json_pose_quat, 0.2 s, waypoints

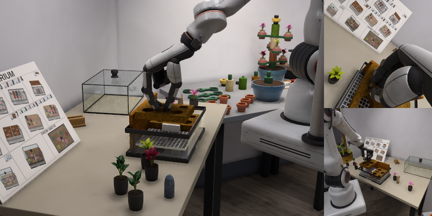R 328 382 162, -1 0 -100, 84 54 -1, 8, tips 21 51 176, 33 80 178, 9 80 178, -14 61 80, -31 59 72. Base. Camera -567 1185 526, 71 -64 -30, -67 -74 0
{"arm": {"position": [0.328, 0.382, 0.162], "rotation": [0.002, -0.480, -0.877, 0.002], "gripper": 0.008, "thumb": [0.021, 0.051, 0.176], "index": [0.033, 0.080, 0.178], "middle": [0.009, 0.080, 0.178], "ring": [-0.014, 0.061, 0.080], "little": [-0.031, 0.059, 0.072]}, "base": [0.000, 0.000, 0.000]}

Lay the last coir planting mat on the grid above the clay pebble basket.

{"arm": {"position": [0.329, 0.381, 0.149], "rotation": [0.000, -0.480, -0.877, 0.003], "gripper": 0.000, "thumb": [0.024, 0.077, 0.167], "index": [0.031, 0.069, 0.173], "middle": [0.008, 0.067, 0.172], "ring": [-0.014, 0.062, 0.079], "little": [-0.030, 0.059, 0.073]}}
